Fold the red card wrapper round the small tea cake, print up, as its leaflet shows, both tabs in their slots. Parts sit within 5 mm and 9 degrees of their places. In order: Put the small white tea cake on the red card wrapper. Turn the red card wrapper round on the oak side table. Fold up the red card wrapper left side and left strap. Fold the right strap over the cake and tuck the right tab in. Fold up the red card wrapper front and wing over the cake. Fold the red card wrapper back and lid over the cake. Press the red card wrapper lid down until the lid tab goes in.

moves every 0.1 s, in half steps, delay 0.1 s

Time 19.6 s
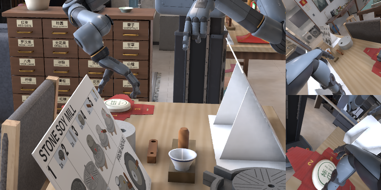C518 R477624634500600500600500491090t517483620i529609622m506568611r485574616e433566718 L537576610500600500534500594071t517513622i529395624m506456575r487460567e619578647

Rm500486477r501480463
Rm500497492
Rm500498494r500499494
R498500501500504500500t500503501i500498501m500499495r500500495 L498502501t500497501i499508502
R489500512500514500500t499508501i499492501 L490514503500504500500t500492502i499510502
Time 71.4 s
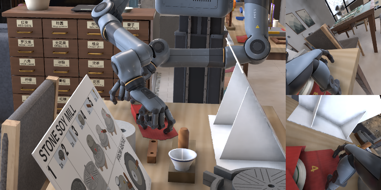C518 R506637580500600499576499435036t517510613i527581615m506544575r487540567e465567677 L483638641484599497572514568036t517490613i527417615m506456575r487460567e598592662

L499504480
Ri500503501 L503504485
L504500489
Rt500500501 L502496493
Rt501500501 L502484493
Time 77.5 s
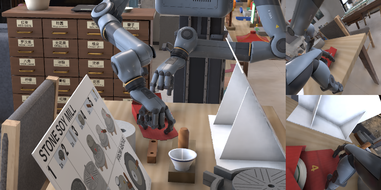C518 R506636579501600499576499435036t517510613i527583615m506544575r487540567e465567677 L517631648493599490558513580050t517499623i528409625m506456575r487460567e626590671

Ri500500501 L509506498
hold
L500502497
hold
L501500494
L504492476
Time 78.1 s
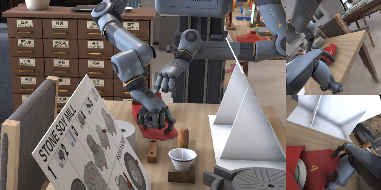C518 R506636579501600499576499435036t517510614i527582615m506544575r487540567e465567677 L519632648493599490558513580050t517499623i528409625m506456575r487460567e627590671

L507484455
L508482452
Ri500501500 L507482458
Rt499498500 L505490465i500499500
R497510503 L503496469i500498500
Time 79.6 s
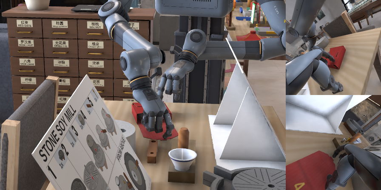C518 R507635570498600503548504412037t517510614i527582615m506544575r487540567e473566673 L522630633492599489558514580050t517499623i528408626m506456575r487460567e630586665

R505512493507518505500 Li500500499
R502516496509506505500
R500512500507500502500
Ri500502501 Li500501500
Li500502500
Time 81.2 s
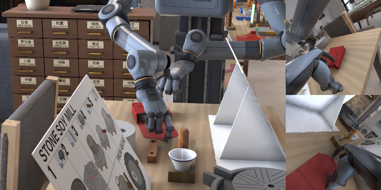C518 R508636572500600499538499408038t517510614i527585616m506544575r487540567e469569677 L522630633491599489558514580050t517499623i528408625m506456575r487460567e630586665

R498504507i500498500
R499506506i500499499
R499504506503500500500t499498500i500499499
R498504507507500502500 Li500503500
R496504508511500504500
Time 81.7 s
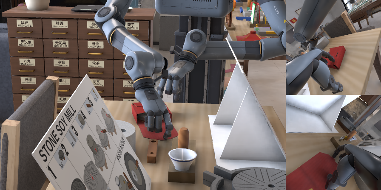C518 R508636573501600498538497408036t517511613i527583615m506544575r487540567e467571679 L522630633492599489558514580050t517499623i528408625m506456575r487460567e630586665

R497502505512500505500t500498501
R498504504515500506500t500499500
R499506506515500506500t501500500i500498500 Li500503501
R498508507511498504500
Rt500501500i499496501
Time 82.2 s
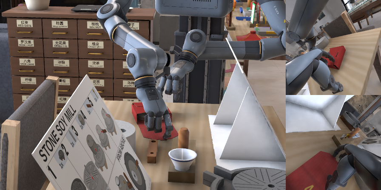C518 R507636574497600509538509408039t517510614i527586614m506544575r487540567e470567675 L522630633491599489558514580050t517499623i528408625m506456575r487460567e630586665

R498506504501500502500i500494501 L501510502
R500498503493500498500
R499492496488498495500i499493500
R499492480492488496500i500498500
R502500470500482500500i500501500
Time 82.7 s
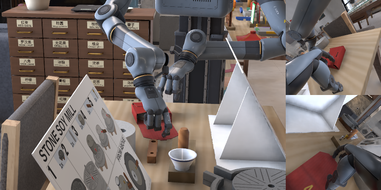C518 R507634573499600503541503409035t517510614i527580615m506544575r487540567e469568676 L521630633492599488558514580050t517499623i528409625m506456575r487460567e630586665

R502512477508488504500i500502500
R501516492512496505500i500502500 Li500502500
R500510500508498504500
Ri500502500
R498506501501500502500 L500510500503500497500
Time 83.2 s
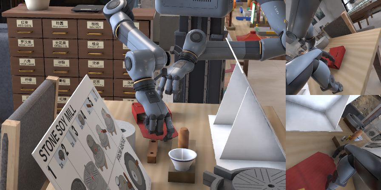C518 R508636570496600508547509412036t517510614i527582615m506544575r487540567e476563670 L522630633491599489558514580050t517499623i528408625m506456575r487460567e630586665

hold
R500506503501502502500i500502501
R499506508500510500500
R500506516496516498500
R499508514488512495500
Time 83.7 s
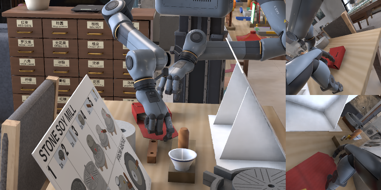C518 R508636571497600507541508409037t517510614i527584615m506544575r487540567e473566673 L522630633491599489558514580050t517499623i528409625m506456575r487460567e630586665

R498508510480506491500
R497506505484502493500
R498504504492500496500i500499500
R498504504499500498500
R498504507503500500500t501499501i500499500
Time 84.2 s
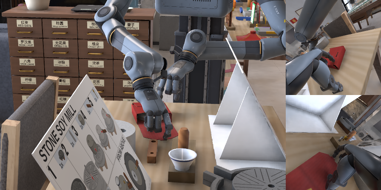C518 R508636573501600496539496408036t516511613i527584615m506544575r487540567e467570679 L521630633491599489558514580050t517499623i528408625m506456575r487460567e630585665

R498504507507500502500t501498501
R498504507509500505500
R498504507512500505500
R497504505515500506500i500498500
R499506506515500506500
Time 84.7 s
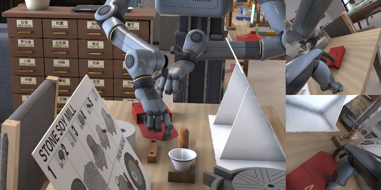C518 R507636574498600504539504408039t517510614i527586615m506544575r487540567e468569677 L521630633491599489558514580050t517499623i528409625m506456575r487460567e630586665

R499508506511500504500i500495500
Ri500494500
R498508507501500502500i500493500e493496498
R498500504493500498500i499492500e482502510
R499492498488496495500i499491500e481508515
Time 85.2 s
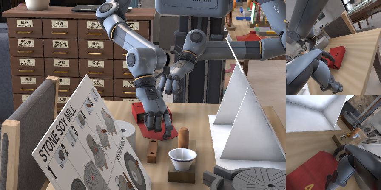C518 R507636575497600506538507408037t517510614i527581615m506544575r487540567e467567676 L521630633491599489558514580050t517499623i528409625m506456575r487460567e630585665

R499490480492488496500i500498500e502492493
R500500469501482502500i500502500 Li500501500
R504512476508488504500i501504500
R502516493512496505500
R498510501509500505500
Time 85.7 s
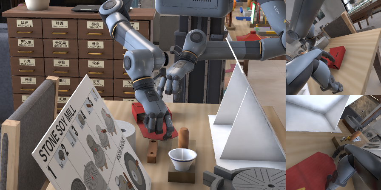C518 R508636570496600507547508412037t517509614i527582615m506544575r487540567e474563671 L522630633491599489558514580050t517499623i528408625m506456575r487460567e630585665

hold
hold
hold
R501506507500510500500
R501506514496520498500i500501501
R500508513486514493500 Li500502501
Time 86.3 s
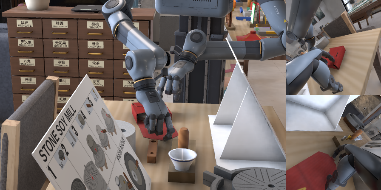C518 R508636571496600508542509410037t517509614i527583615m506544575r487540567e472565672 L522630633491599489558514580050t517499623i528408625m506456575r487460567e630585665

R498508510478504489500
R498506507484500493500i500499501
R499504506493500498500i500498500
R500506503t500499500
R498506504503500500500
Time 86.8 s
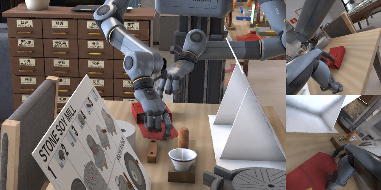C518 R508636573501600496539496408036t517511614i527583616m506544575r487540567e466569678 L522630633491599489558514580050t517499623i528409625m506456575r487460567e630585665

R498504507507500502500
R498504507510500502500
R498504507512500505500
R499504506516500507500i500498500 Li500501499
R499506506515500506500i500496500
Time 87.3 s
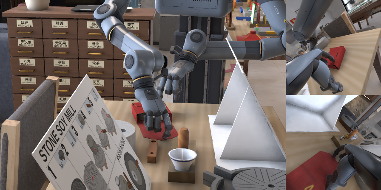C518 R507636574498600504539504408039t517510614i527586615m506544575r487540567e468567675 L521630633491599489558515580050t517499623i528409625m506456575r487460567e630585665

R501510507511500504500
Ri500494500 L501508502
R499508506501500502500i499493500 Li500502501
R500500503493500498500i499492500
R499492498488496495500i499491500
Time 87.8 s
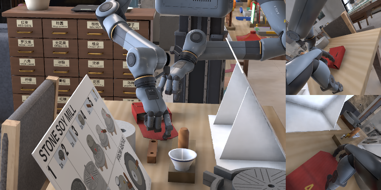C518 R507635574496600508538509408039t517510614i527587615m506544575r487540567e469566675 L521630633491599489558514580050t517499623i528408624m506456575r487460567e630585665

R499490480492488496500i500498500
R500500472500484500500i500502500
R502510477508488504500i500504500
R501516492512496505500
R500512500509500505500
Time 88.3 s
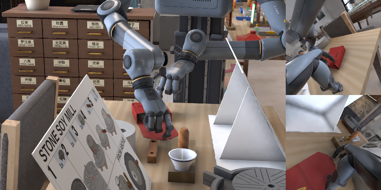C518 R507635571497600505546506411036t517510614i527581615m506544575r487540567e471564672 L521630633491599489558514580050t517499623i528408625m506456575r487460567e630585665

R498506501504500502500
hold
Ri500501501
hold
R498508504496500498500 Li500503501
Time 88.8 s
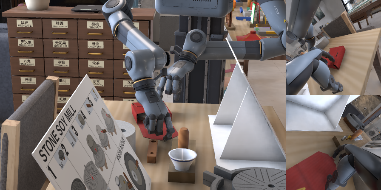C518 R507636570496600509546510412037t517510614i527582614m506544575r487540567e475562670 L522630633491599489558514580050t517499623i528408625m506456575r487460567e630585665

R497510505492500496500
R496508508495500497500i500502501
R496508508497500500500
hold
R500508503500500500500 Li500502500
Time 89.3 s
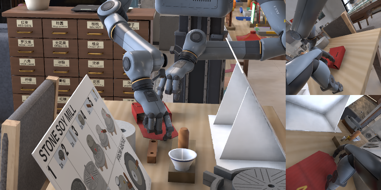C518 R507636571498600503547504412038t517510614i527584615m506544575r487540567e470565673 L521630633491599489558514580050t517499623i528409626m506456575r487460567e630585665

Ri500499501
hold
Ri500499501 Li500502500
Ri500499501
R498508504
R498506504i500498500e491496502
R498506507499500498500i500498500e487502506
R498506504495500497500e486508511
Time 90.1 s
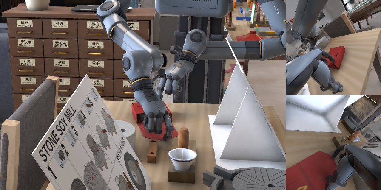C518 R507636571499600502546503411038t517510614i527584616m506544575r487540567e468565674 L522630633491599489558514580050t517499623i528408625m506456575r487460567e630586665

R498506504491500495500
R498504504492500496500i500497500
R498504504495500497500
R500504503i500496499 Li500503500
R500504503499498498500i500495499
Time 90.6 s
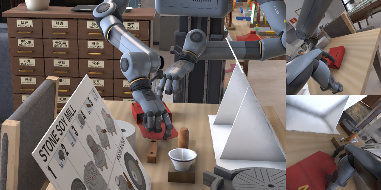C518 R507636572502600496546495411037t517510613i527583616m506544575r487540567e466567677 L522630633491599489558514580050t517499623i528408625m506456575r487460567e630586665

Ri500500499
Rt500499501i500502500
hold
hold
R499504496504502502500
R501504492509500505500
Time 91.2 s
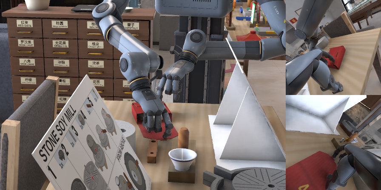C518 R507636572502600495547495412036t517511614i527582615m506544575r487540567e465567677 L521630633491599489558514580050t517499623i528408625m506456575r487460567e630586665

R501506492512500508500t500499501
R502508496512500505500
R498506504
R496508508501500502500t500501499
R498508510i500501501
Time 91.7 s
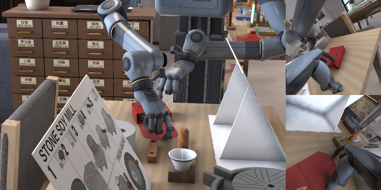C518 R507636571498600504547504412038t517509615i527583614m506544575r487540567e469564673 L521630633491599489558514580050t517499623i528408625m506456575r487460567e630586665

R498508510500500500500 Li499503501
Ri500499501
hold
Ri500498501
Ri500497501
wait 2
R496502493498488507500i500497501
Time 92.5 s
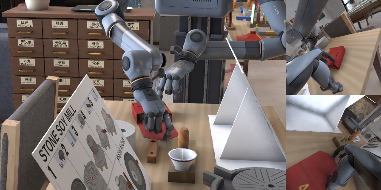C518 R507636572499600502547502412037t517510614i527584615m506544575r487540567e468565674 L521630633491599489558514580050t517499623i528408625m506456575r487460567e630586665

R496496485495474509500
R495496481495468512500i500498500
R497500484495470512500
R498506491496480508500i500501499
R497508497500492503500
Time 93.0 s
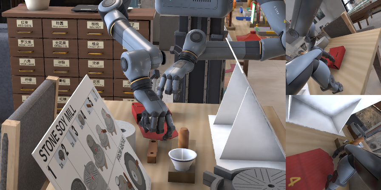C518 R506636569490599496565504424036t517510614i527581615m506544575r487540567e472561670 L521630633491599489558514580050t517499623i528409625m506456575r487460567e630586665

R497508503i500502500
R498506507
Ri500502501
R499506506
hold
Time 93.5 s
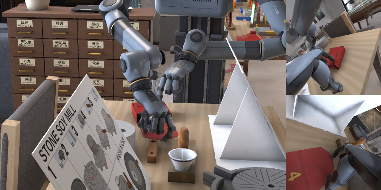C518 R505636569490599496567504426037t517510614i527583615m506544575r487540567e472561670 L521630633491599489558514580050t517499623i528409625m506456575r487460567e630586665

hold
hold
R499506506
R498506507500500500500
R498506507i500499500
Ri500498500 Li500502500
